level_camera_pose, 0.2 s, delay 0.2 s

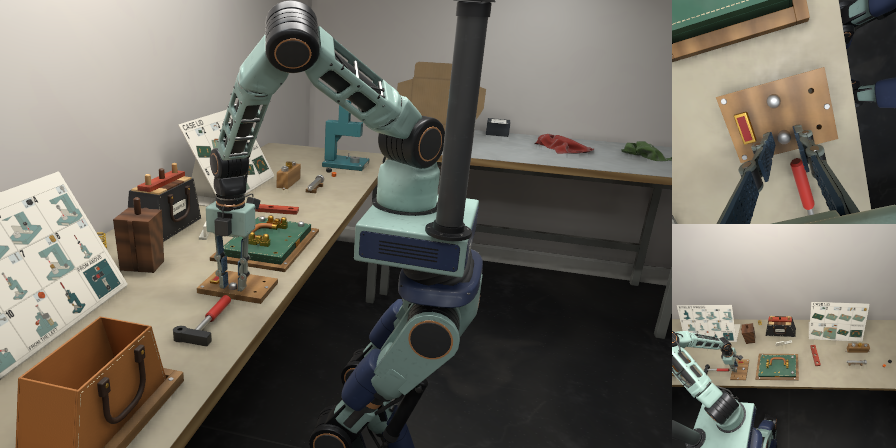R -216 602 1215, 0 100 0, 97 0 -26, 33. Base. Camera 638, 1 35 94, 100 -4 0
R446650554500600500597500474033 B500500500

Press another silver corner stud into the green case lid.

R446650554500600499597500474000
